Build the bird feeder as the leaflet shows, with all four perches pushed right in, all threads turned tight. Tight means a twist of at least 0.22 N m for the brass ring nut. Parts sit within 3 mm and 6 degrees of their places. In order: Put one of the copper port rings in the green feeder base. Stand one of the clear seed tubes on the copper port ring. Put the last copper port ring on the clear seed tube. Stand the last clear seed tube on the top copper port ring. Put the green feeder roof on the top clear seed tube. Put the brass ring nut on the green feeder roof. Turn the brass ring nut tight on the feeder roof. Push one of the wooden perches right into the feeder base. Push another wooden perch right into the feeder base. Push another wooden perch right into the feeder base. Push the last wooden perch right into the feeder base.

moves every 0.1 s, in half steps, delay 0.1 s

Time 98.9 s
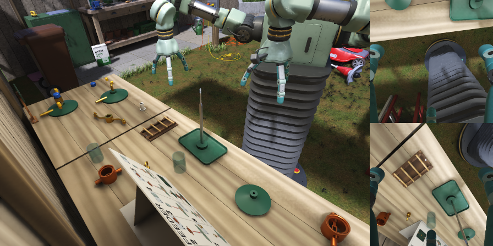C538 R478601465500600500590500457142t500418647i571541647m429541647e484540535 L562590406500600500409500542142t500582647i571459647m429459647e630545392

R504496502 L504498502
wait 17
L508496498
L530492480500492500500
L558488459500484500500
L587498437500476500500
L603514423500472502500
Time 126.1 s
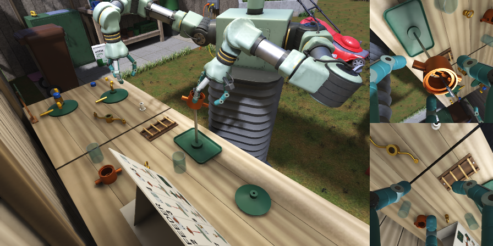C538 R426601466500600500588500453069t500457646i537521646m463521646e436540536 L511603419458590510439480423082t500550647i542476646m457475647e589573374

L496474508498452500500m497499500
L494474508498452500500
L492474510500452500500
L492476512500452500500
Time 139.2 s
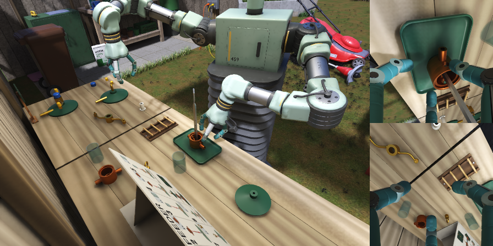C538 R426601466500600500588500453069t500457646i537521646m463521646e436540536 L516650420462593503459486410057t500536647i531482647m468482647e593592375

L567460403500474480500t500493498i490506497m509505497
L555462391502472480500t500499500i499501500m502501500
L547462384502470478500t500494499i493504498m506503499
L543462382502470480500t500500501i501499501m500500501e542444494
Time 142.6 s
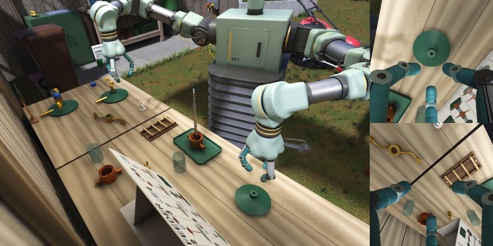C538 R422601468502600495587496451069t500457646i537521646m463521646e436542540 L546630354502600501513501401039t500527647i523487646m476486646e613565371

R472498522486506496500e502520526
R470500522484504494500e502524528
R468502522484504496500e502528528
R468506522484504494500e502534528
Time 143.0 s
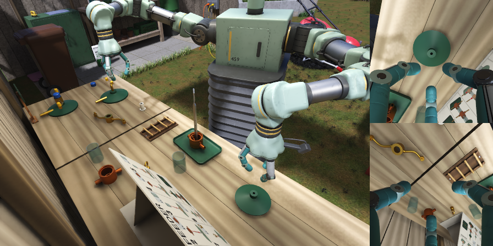C538 R417601471505599486586489450069t500457646i537521646m463521646e437546546 L546629354502600501513501401039t500527647i523487646m476486646e613565371

R468510520482502494500e502534526
R470514518480502494500e500540524
R470516512478500494500
R472520508478498494500
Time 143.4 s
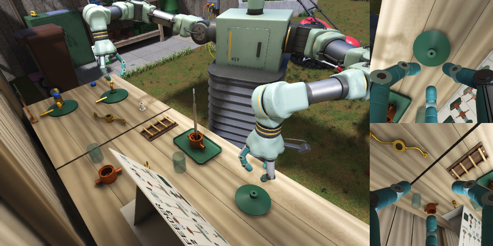C538 R411603474508597475584480450069t500457646i537521646m463521646e437552551 L546629354502600501513501401039t500527647i523487646m476486646e613565371

R472524500478496494500e492554506
R476526494478494494500e490558500
R478526486478494496500e490560498
R480526478476492496500e488560492
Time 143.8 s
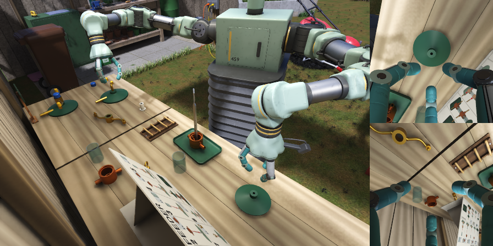C538 R406607473513592463584470455069t500457646i537521646m463521646e437561553 L546630354502600501513501401039t500527647i523487646m476486646e613565371

R482524468476490498500e484558480
R484524458478488500500e482556470
R487520450478486502500e480554462
R489514444480484502500e480548456 Le494500502
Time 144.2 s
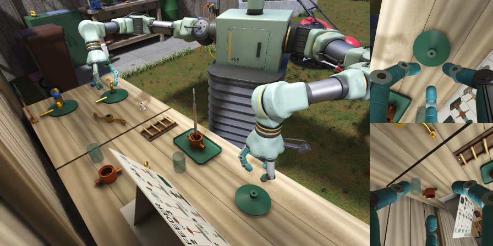C538 R402612466517586452586464465069t500457646i537521646m463521646e435569552 L546630354502600501513500401039t500527647i523487646m476486646e613565371

R489508438480484504500e481540450 Le494500502
R491502432482482506500e479532446
R493498428484482510500e479524442
R495494424486482512500e479516436
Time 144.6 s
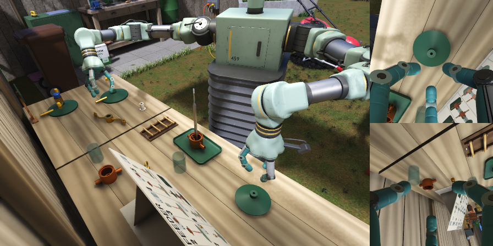C538 R400613456520581444590462478069t500457646i537521646m463521646e432576544 L546630354502600501513500401039t500527647i523487646m476486646e613565371

R497490422490482514500e481506434
R501486420494482516500e481496428
R503484420498482520500e481486424
R503482420502484522500e485482424
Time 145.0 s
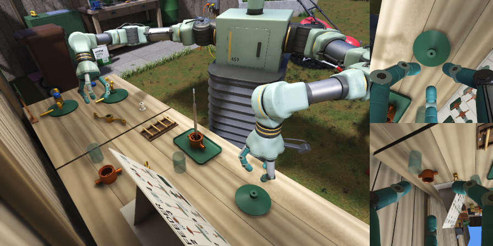C538 R399613442520579442594468490069t500457646i537521646m463521646e429577534 L546630354502600501513500401039t500527647i523487646m476486646e613565371

R505478422504486524500e487478424
R505474426508488526500e491470422 Le492500500
R507470428510488528500e495462422
R505468434514490532500e499458426
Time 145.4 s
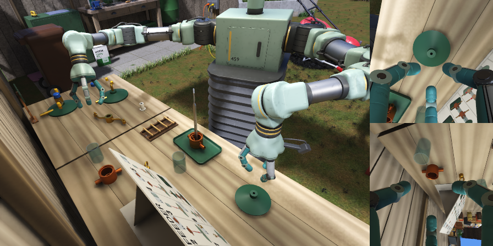C538 R399610429514583446598482498069t500457646i537521646m463521646e427574522 L546629354502600501513500401039t500527647i523487646m476486646e613565371

R503464440514492532500e501454426
R501460446512494532500e503454432
R498456454510496530500e505454438
R498456460510498530500e509456450
